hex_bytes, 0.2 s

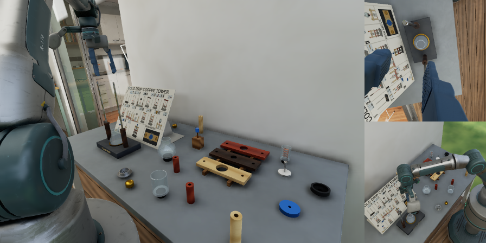R -365 49 827, -1 100 -1, -95 -1 -32, 52. Base. Camera 423, -3 34 94, 100 7 0

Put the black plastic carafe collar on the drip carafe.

94C6C573D8008008006C2800800800
